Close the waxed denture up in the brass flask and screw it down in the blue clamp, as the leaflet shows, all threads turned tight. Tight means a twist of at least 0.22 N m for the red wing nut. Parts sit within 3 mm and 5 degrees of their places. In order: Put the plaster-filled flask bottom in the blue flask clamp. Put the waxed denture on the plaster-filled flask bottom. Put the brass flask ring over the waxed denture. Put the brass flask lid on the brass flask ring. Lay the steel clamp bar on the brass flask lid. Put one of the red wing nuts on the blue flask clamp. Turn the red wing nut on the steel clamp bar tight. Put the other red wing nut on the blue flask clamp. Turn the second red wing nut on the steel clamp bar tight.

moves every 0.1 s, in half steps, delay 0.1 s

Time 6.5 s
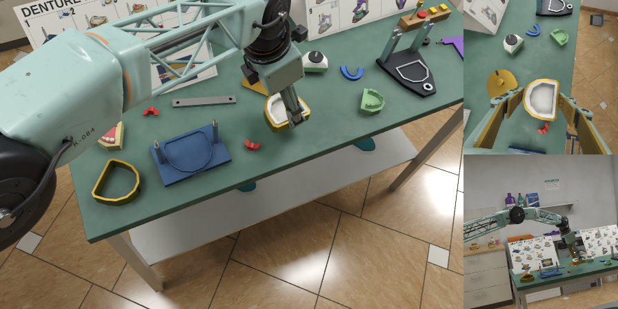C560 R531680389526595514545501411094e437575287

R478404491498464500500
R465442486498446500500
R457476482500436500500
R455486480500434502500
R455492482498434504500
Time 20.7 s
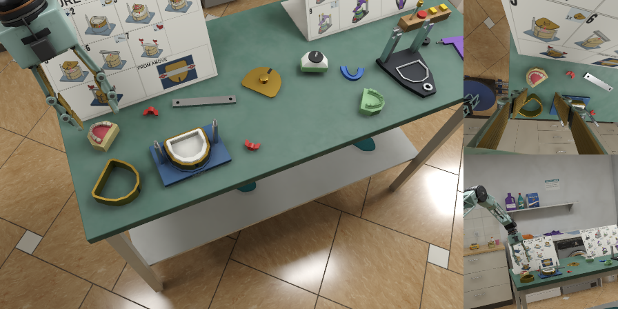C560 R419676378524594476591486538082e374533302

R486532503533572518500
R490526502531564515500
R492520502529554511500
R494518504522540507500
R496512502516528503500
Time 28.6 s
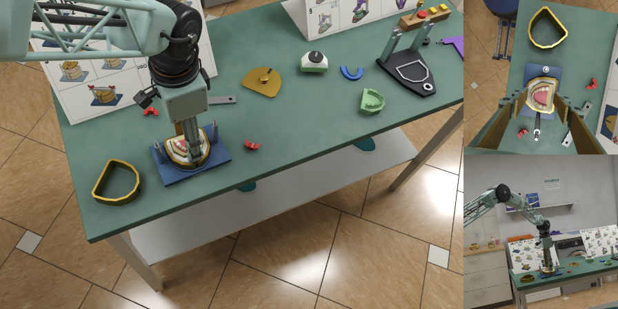C560 R473688367500600499458501591073e419538285

hold
R500472500
R498446498502502500540
R492432494506522496540
R485448489508544494540
R475474485512558491537
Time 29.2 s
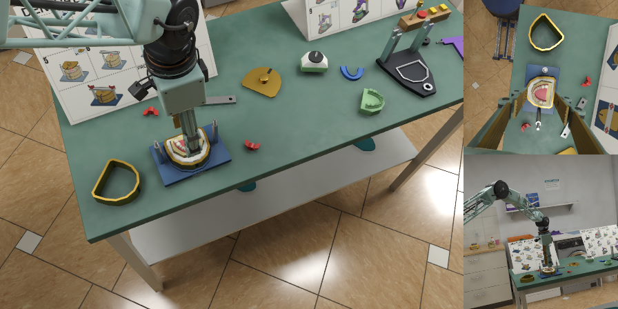C560 R472680366502600501463500593081e417530283

R469492481516564491500
R465502478518566493500
R465504478520568495500
R465502478522566497500
R465502478524564499500
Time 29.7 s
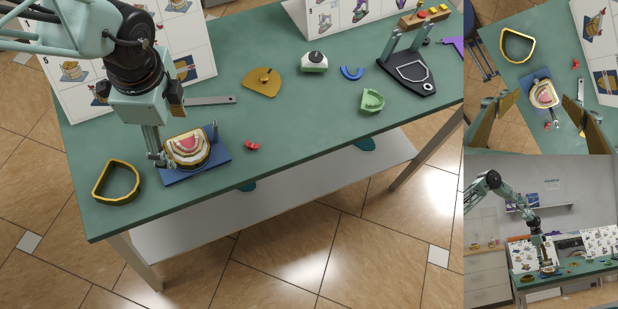C560 R465677361512599512519486597117e409515277

R465502480524562503500
R467504478526558507500
R465504478528554509500
R454506470530536507500
R442506465532514500500
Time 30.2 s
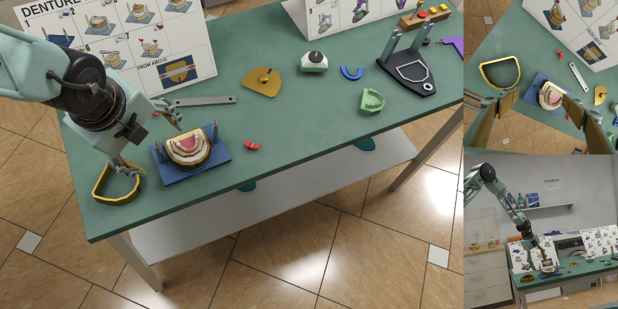C560 R456678356520594527566467568117e403504271

R440508459534510500500
R442506463539526510500
R439510471539540524500
R453508476536548532500
R463506478534550538500
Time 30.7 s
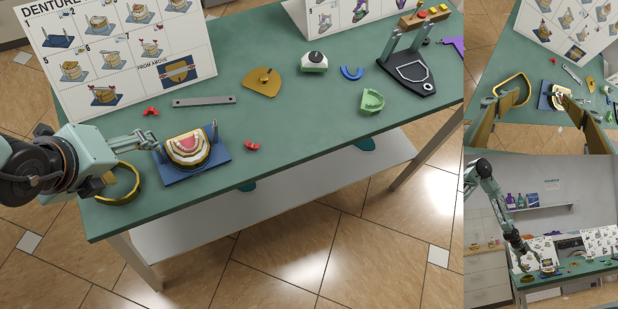C560 R442679347524583550581454537117e401499268

R465506480534550544500
R465506480534550546500
R471510481532546546500
R477518487530540543500
R488530491519526529500
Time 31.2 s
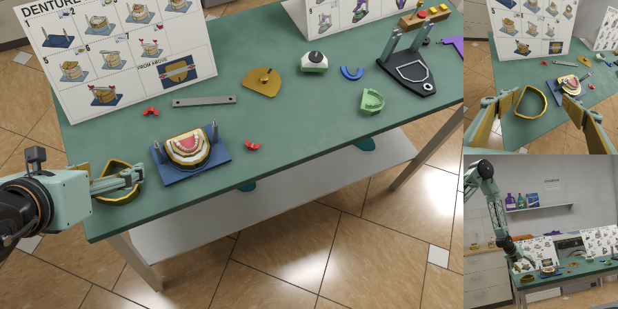C560 R433680341522574564598484485117e403501269

R496538496509512514500
R500532500
hold
R500504500
R500500500
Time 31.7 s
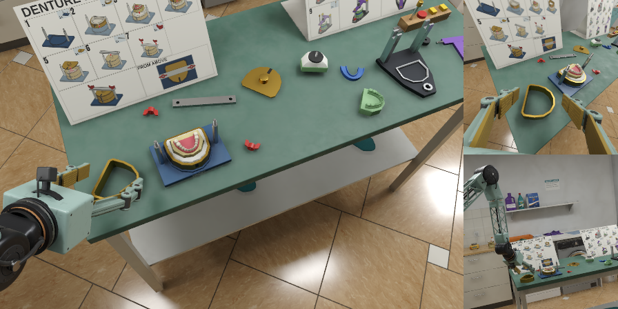C560 R432687340521571567596499471117e408509273

hold
hold
R502520506
R505538512502500502500
R505544514
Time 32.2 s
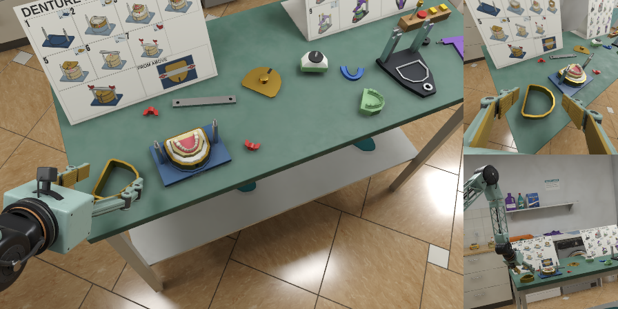C560 R432688340520571567596499472117e408510274

R502534510
R500526508
R502524508
R502514504
hold
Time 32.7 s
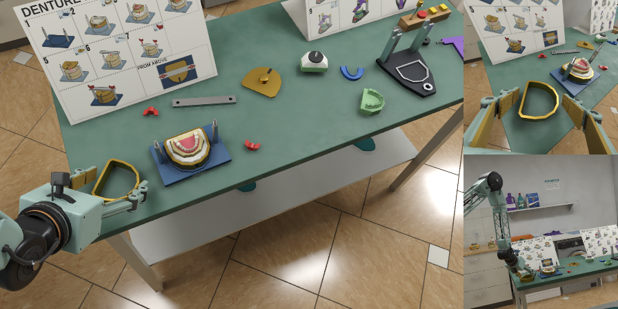C560 R432697343520571568596500472117e411519279

R500500500
R500500500500500500466
R500502500
hold
hold
hold
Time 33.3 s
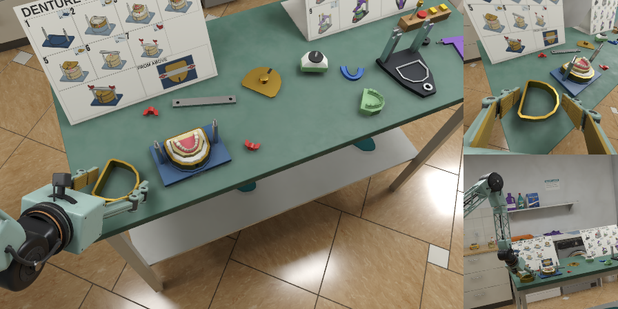C560 R433697343520570568596500472108e412520279

hold
hold
hold
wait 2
R500476500
R500446500
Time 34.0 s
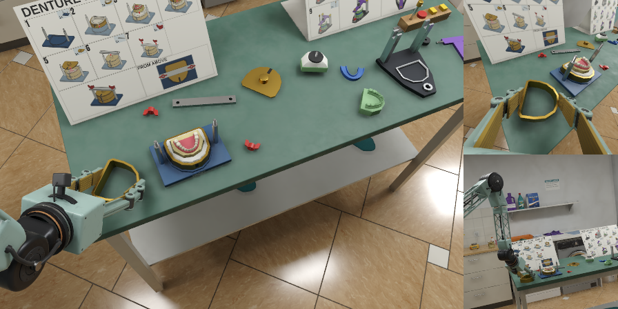C560 R433697343520571568596500472094e412520279

R500412500
R500392500
R506380504500504500500
R516380509500510500500
R541404524500524498500
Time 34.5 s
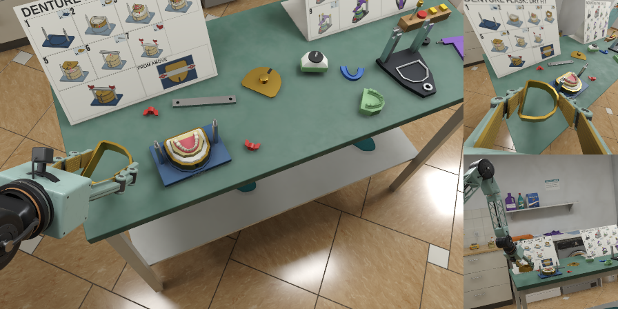C560 R433673344521571567595500470094e404501267

R566432537502540498500
R574462540502546498500
R568480539502544498500
R560490535502540496500
R556494533502538496500
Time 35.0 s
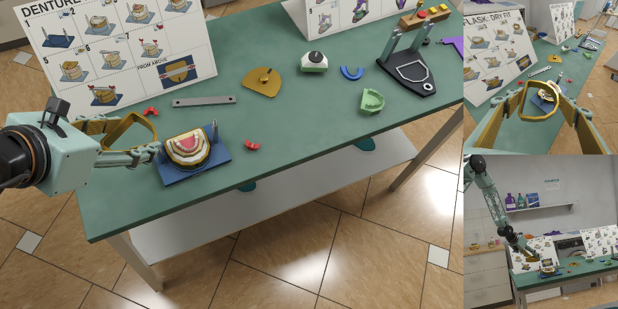C560 R449661352540572557581501442094e394491263

R554494529502536496500
R551494528500534496500
R551494528500532496500
R549494526502532496500
R551496526502532498500
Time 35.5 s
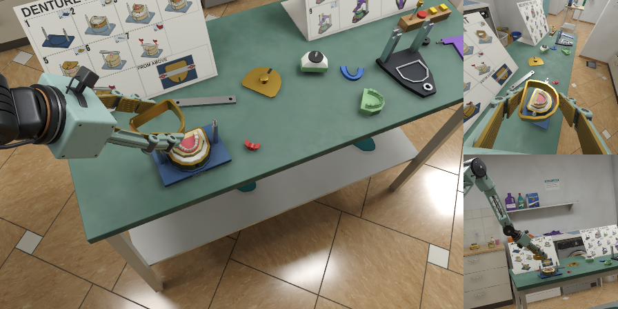C560 R461660360554572543563500422094e390496271

R547502526502528498500
R541508522500524498500
R527522515502518496500
R514530507
R504526500
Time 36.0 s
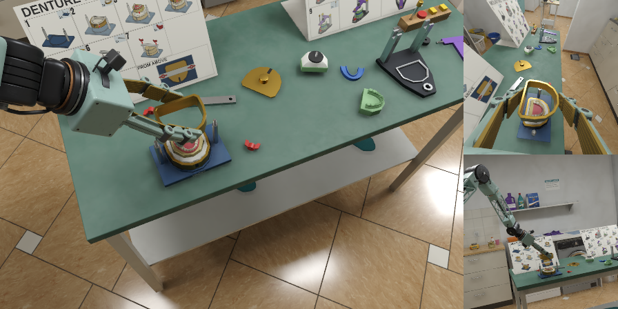C560 R472663366563572529542500409094e391505278

hold
hold
hold
hold
hold
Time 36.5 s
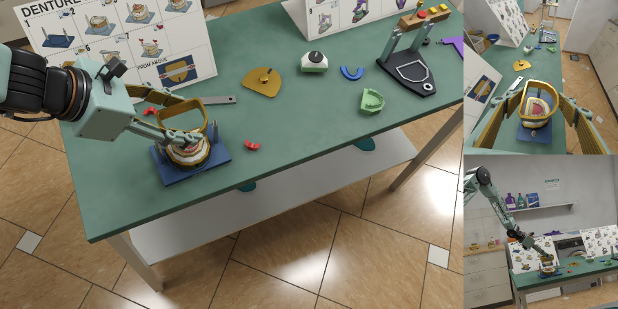C560 R472666366564571530542500409094e391507280

R498520498
R498544496
R500566498502500498500
R498568500
R498560500
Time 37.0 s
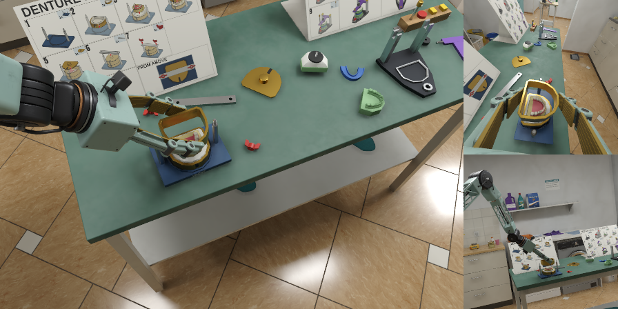C560 R472676365564571530542500409094e393513284

R498548500
R498532498
R498520498
R500514498
R500512498
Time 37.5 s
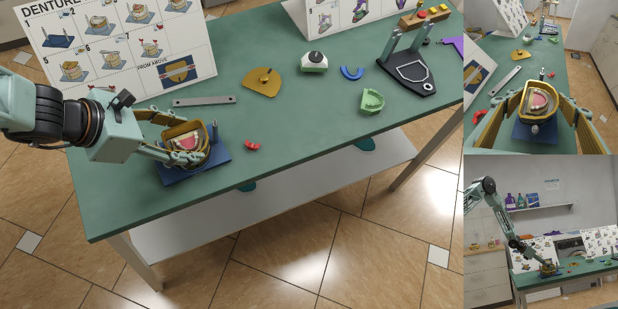C560 R472686365564571530542500409094e395522289

hold
hold
R500500500
hold
R500502500500500500514
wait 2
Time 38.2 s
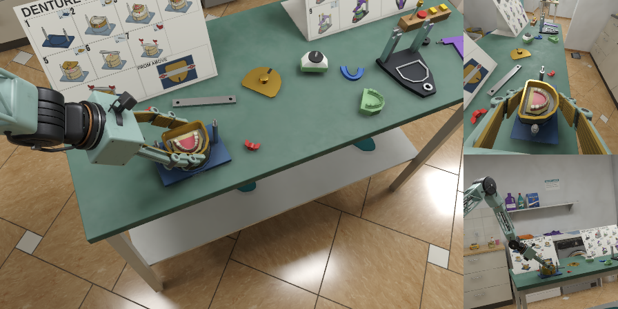C560 R472687365564570530542500409094e395523290

hold
hold
hold
R500472500
R500442500
R502408502500498500500
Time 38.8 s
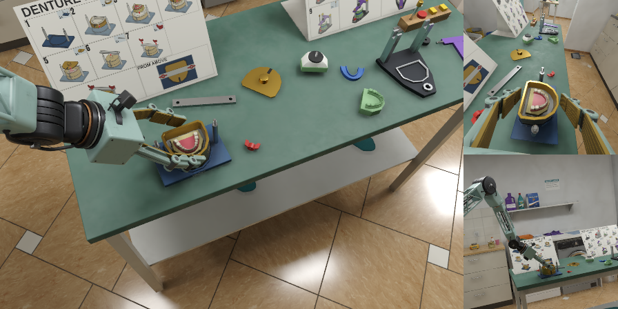C560 R472684365565570530542500409108e395522289

R508400510498494502460
R534418538492474504460
R561450567490456508460
R580502588495450514500
R583530594503452520500
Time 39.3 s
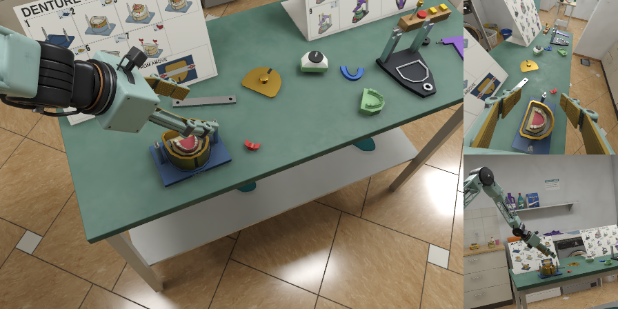C560 R480666374555575537559497419108e397509279

R585540592515464525500
R585544590520476531500
R585532600521474527460
R586524610517464517460
R581528598516456505471
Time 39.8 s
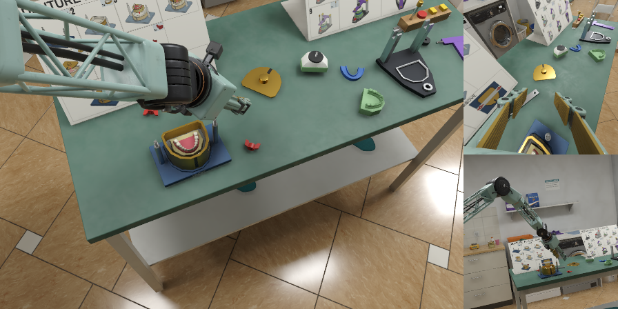C560 R499677396527579556578517439069e422528278

R572532581514448493500
R563536569513444485500
R555534563513444479500
R551530562517448477500
R543526554519456477500
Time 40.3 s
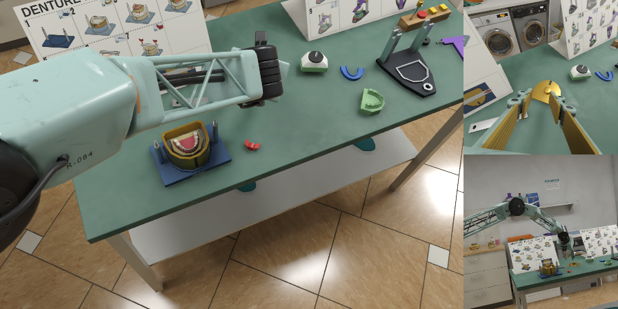C560 R515685414505575566597511480048e441562280

R534522542517466481500
R521516529515478485500
R511508517512488491500
hold
hold
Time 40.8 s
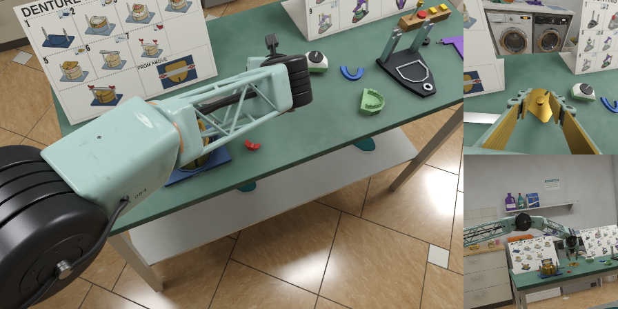C560 R521688422498569572600500503048e448587280

hold
hold
hold
R500516506500502502500
R500530510
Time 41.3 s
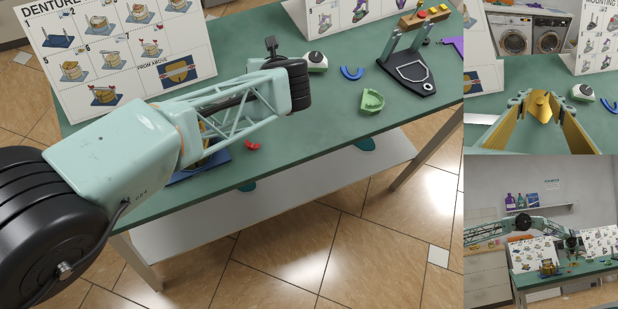C560 R522688422498568573600499503048e448587280

R500536510
R500528508
R500518508
R500520508502502500500
R500510506
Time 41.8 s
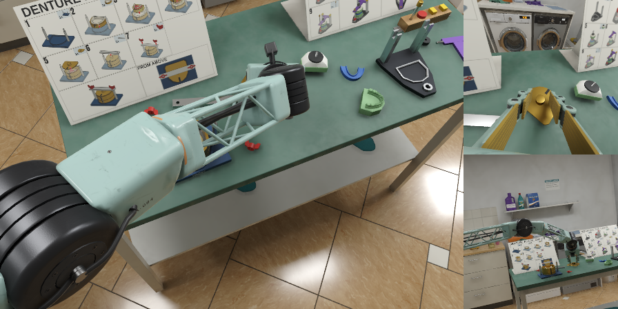C560 R521696424498569573600500502048e448596281

hold
hold
R500500498500500500467
R500500500
hold
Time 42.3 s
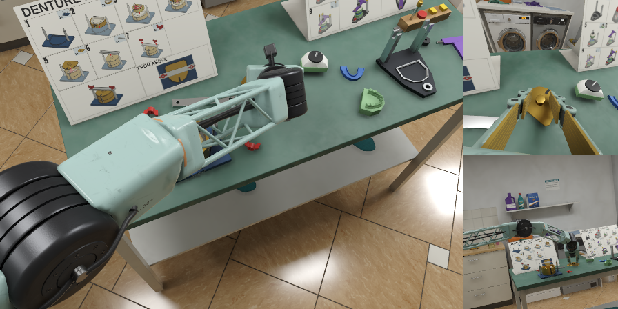C560 R522696424499568573600500502047e448597281

R500502500
hold
hold
hold
hold
R500474500
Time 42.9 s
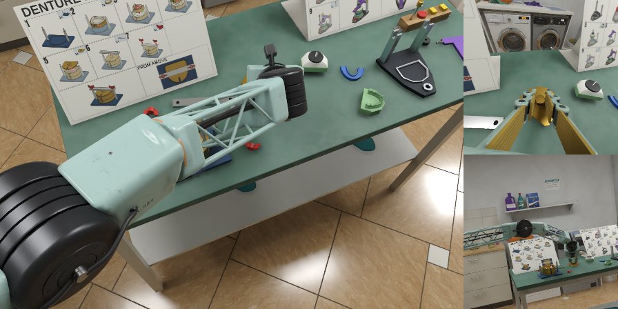C560 R522696424499568573600500502025e448597281

R500442500
R500400500
R500378496
R496378494496506506500
R492388490491514514500
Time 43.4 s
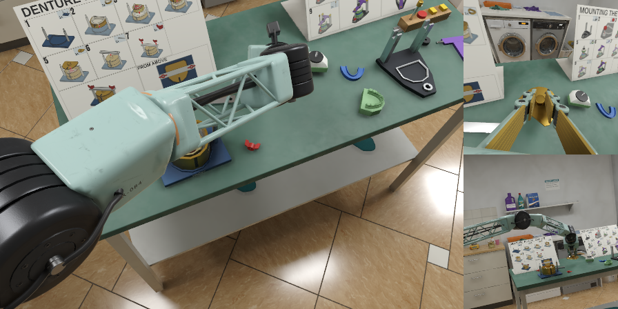C560 R522678424499568573600500501025e447584280

R483410483485522523500
R475436473477528529500
R466466464474534531500
R460482454470540532500
R455492450467542528500
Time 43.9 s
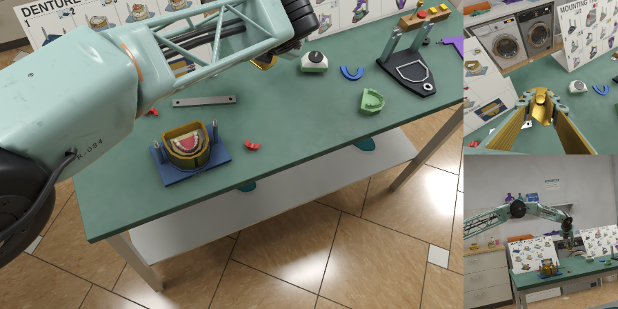C560 R515662418498579561595521475025e443566280

R453492450465544524500
R453494450465548520500
R453496448465550516500
R453494448465552512500
R453492446464554508500
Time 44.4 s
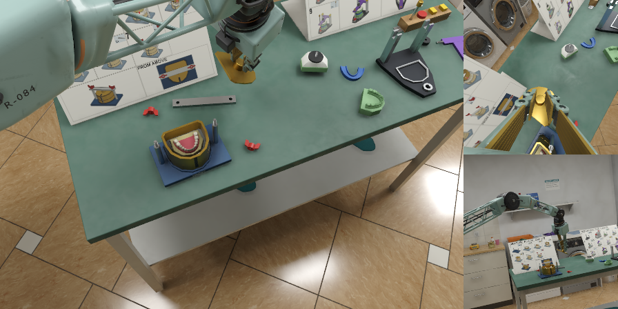C560 R504661405503593537571524434025e433552283

R453494450466556502500
R453492448468558496500
R453494448467560490500
R455492450471560485500
R455492450473560479500
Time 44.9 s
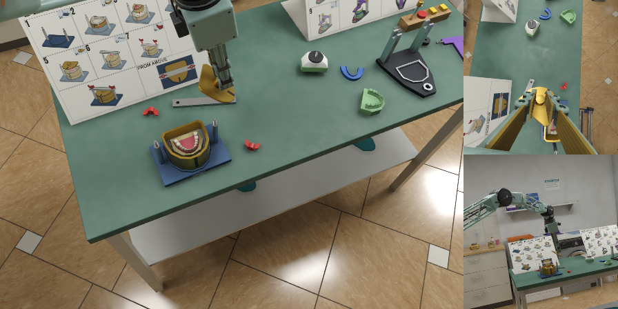C560 R492660392517598507529502404025e420545288

R455494450475558475500
R453494448478556469500
R453494450482554463500
R453492450484554457500
R453492450488550455500
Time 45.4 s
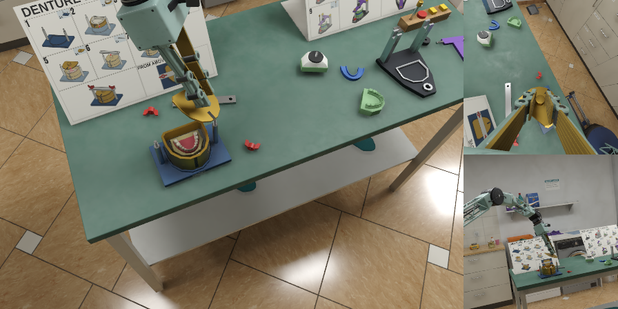C560 R482660380536592482483487402025e404541296

R456494452490546452500
R462498458494538452500
R468508470496530458500
R481524481497520474500
R494530490498510490500
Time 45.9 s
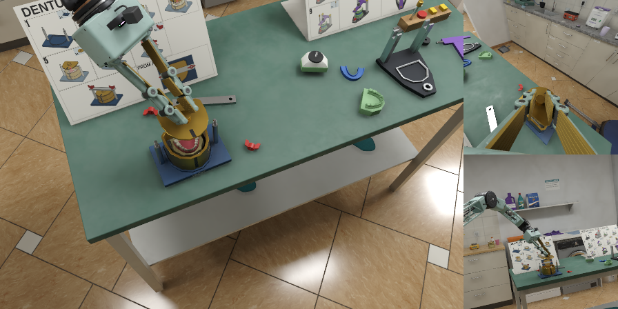C560 R472661368560570460445499417025e388544304

R502522498
hold
hold
R498496500
hold
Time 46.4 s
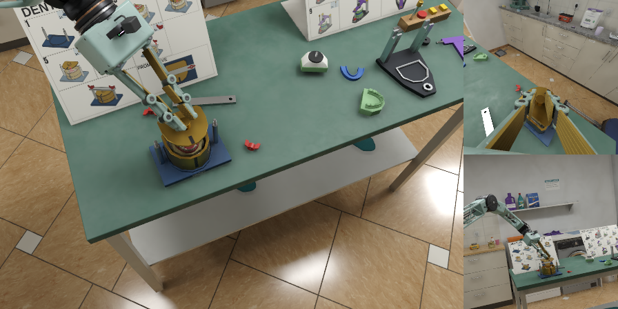C560 R471665368559568458442500418025e388549306

hold
R498518502500500498500
R498538502502502496500
R500552500
R500546500
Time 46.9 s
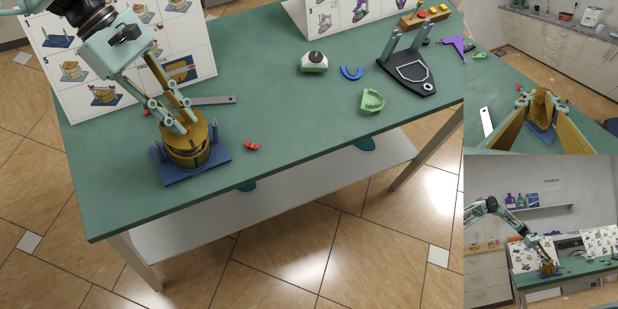C560 R471671368560568458442501419025e388552307

R498534500
R498520500
R498512500
R500512500
hold
